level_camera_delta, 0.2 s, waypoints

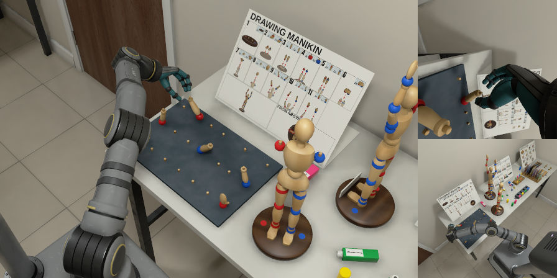R -85 993 1044, 53 80 -29, 49 -1 87, 32, tips 13 17 105, 20 62 105, 5 62 105. Base. Camera 1885, -1 76 65, 100 1 0

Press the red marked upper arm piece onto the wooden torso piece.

R509511497501509495499t501501500i500500500m500500500 B501500500
